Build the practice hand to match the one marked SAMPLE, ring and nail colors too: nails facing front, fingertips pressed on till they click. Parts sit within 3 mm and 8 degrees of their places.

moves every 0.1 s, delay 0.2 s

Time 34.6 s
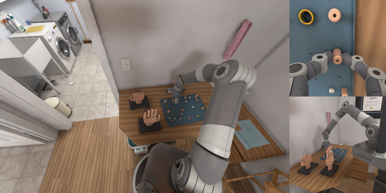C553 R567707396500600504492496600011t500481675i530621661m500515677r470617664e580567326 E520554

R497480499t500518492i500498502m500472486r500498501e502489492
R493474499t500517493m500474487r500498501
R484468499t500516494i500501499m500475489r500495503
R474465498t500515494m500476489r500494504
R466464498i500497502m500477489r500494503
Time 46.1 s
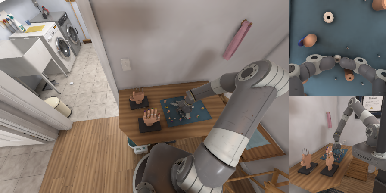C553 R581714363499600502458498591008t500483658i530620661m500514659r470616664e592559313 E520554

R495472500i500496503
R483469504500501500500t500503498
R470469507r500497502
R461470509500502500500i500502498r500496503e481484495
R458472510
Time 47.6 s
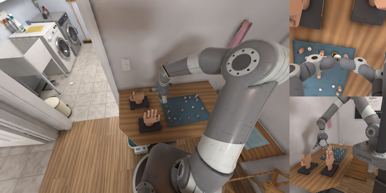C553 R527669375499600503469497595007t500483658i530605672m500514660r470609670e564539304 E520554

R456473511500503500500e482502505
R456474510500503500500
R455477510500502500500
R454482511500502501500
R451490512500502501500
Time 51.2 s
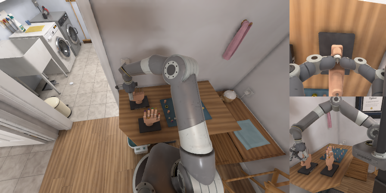C553 R469682388500600502478498598008t500483657i530605672m500514660r470608670e531562328 E520554

R500458499i500512491m500509500r500507495
R502452499i500511491r500514489
R510451499500498500500i500510492r500509493
R521455498499496500500i500508494r500509493e518479484
R536468496499494500500i500505496r500505496e526481484
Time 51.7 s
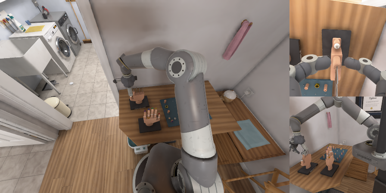C553 R469663387499600503478497598025t500475657i530616664m500523660r470615666e533554321 E520554

R547483496499493500500t500500501i500502498r500505496e529482483
R552495495499492500500e530485484
R553502495499491500500e529488486
R552511494499490499500i500504497r500502498e527492489
R549519495500489499500
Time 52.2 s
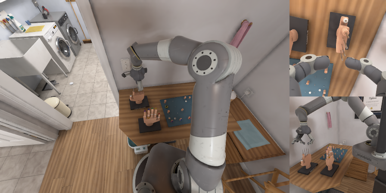C553 R489648386499600503466497594027t500473658i530622659m500524660r470623659e547543312 E520554

R544527496500489500500i500502498r500503497
R539534496499489500500
R537539496499489499500
R535540496500489499500
R534540496500489500500
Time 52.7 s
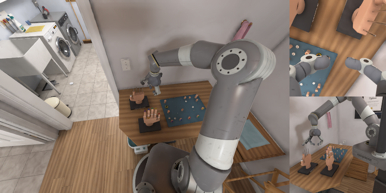C553 R515661383498600502447497585027t500474658i530625657m500524660r470622659e561542309 E520554

R534540496500490500500
R534541496501490500500
R534541496501490500500
R533541496500492500500e522522511
R531541497500493500500e521523512
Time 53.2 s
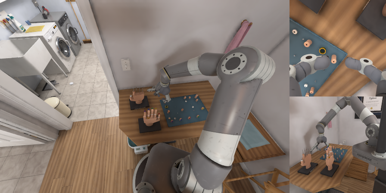C553 R535684381498600502430498572027t500474658i530625657m500524660r470622659e572550315 E520554

R524539498501494500500e515521512
R516535498501495500500
R509527498
R504518500501499499500
R501509500
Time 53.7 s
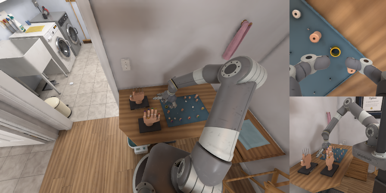C553 R549706380497600501421497561027t500474658i530625657m500524660r470622659e582562322 E520554

hold
hold
R501500500
hold
hold
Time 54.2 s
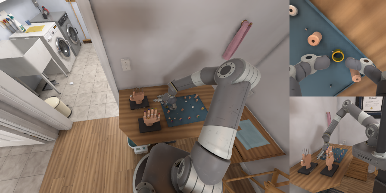C553 R550711380498600502421497561027t500474658i530625657m500524660r470622659e581565324 E520554

R499505500t500501499m500498499r500502498
R497509500t500503499i500495505m500496499r500499501
R497507500t500505500i500500499m500495500r500503497
Ri500501499
R500499499m500496501
Rt500499500m500499500r500503497
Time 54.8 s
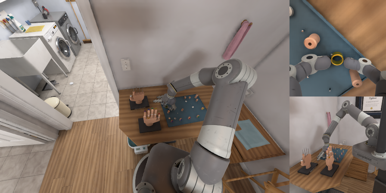C553 R550714380498600502421497561022t500476657i530622659m500521659r470621660e581567325 E520554

Rt500500499i500497503m500497498r500501499
R500500500t500501498i500493506m500496497r500497502
R500495500t500503499i500493506m500495498r500495504
R500488500i500492506r500495504
R497478500500501500500i500492506r500497502
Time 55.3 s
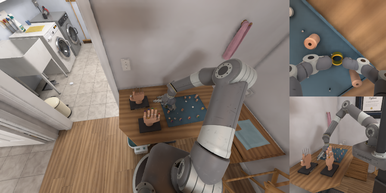C553 R550714380498600502421497561018t500477657i530622659m500518659r470619662e580567325 E520554

R493470501500502500500i500492506
R485463503499504500500t500503498i500492505
R476459505499507500500i500493505m500495498r500502499
R469458507500509500500
R466459508500510500500i500495503e483484491
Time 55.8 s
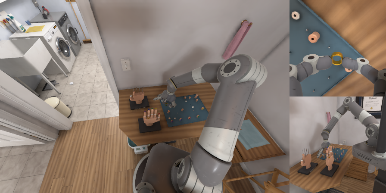C553 R546700381498600502423497563017t500477658i530610668m500518659r470608670e578558320 E520554

R464460508499511500500i500499500
R464461507499511500500
R463461507500511500500i500499500
R463460507500512501500i500496502
R464460508500511501500
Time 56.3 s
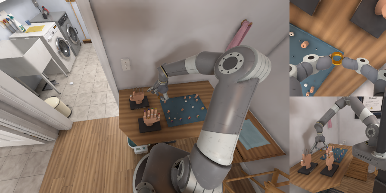C553 R527677384499600502437498577017t500477658i530605672m500518660r470611668e567548314 E520554

R464462508499511500500
R460466509499511500500
R457472509500509500500
R458484509500507500500
R462496508500506500500
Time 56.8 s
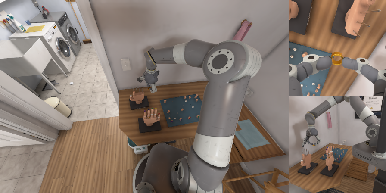C553 R506655388499600502456498590017t500477658i530601673m500518660r470611668e555543312 E520554

R473505506500504500500
R484508504
R494506501
hold
hold
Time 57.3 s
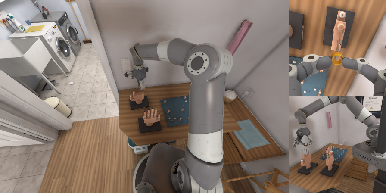C553 R488653392500600502465498594017t500477658i530601673m500518660r470611668e545548317 E520554

hold
R500506500
R500513500
R500520500e503508508
R500524500
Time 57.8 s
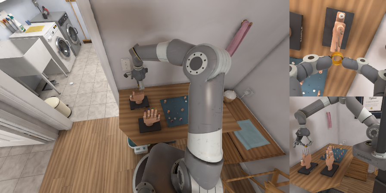C553 R488655392499600502464498593017t500477658i530601673m500518660r470611668e544548318 E520554

R501527500
R500527500
R500527500501501500500
R500525500
R500517500
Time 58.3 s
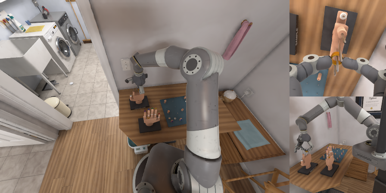C553 R488668392499600502464498593017t500477658i530601673m500518660r470611668e544554323 E520554

R500509499
R500503499
hold
hold
Rt500502499m500497499
